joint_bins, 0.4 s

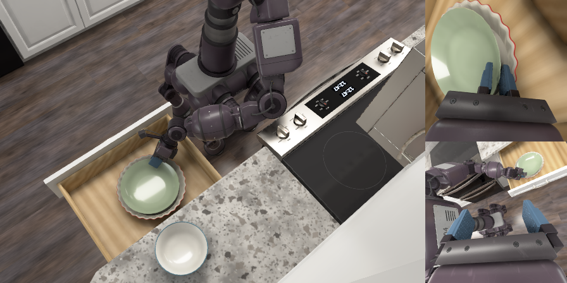R joints 74 50 -25 117 -68 79 10, 464 -51 636, -6 76 -65, 96 -15 -26, 94. L joints 22 44 -39 88 -163 45 -6, 613 324 51, 65 0 -76, -61 -59 -52, 16. Torso joints 268. Camera 857 882 1402, -31 -32 -89, -78 63 4

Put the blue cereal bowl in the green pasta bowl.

128 128 128 128 128 128 128 255 125 135 132 152 129 145 132 45 128
